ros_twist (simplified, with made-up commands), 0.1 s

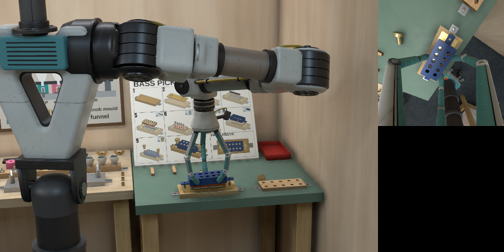R 422 -300 51, 1 -2 -100, -97 -24 0, 63, tips 0 -42 199, 30 19 200, -31 19 200. Base. Camera -1154 -473 653, 95 13 -27, 13 -99 -3

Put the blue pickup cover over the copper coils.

twist: {linear: {x: 0.001, y: 0.005, z: 0.000}, angular: {x: 0.00, y: 0.00, z: 0.00}}
gripper: {position: 0.048}
thumb: {thumb_x: 0.000, thumb_y: 0.000, thumb_z: 0.000}
index: {index_x: 0.000, index_y: 0.000, index_z: 0.000}
middle: {middle_x: 0.000, middle_y: 0.000, middle_z: 0.000}
cmd_vel: {linear: {x: 0.000, y: 0.000}, angular: {z: 0.00}}
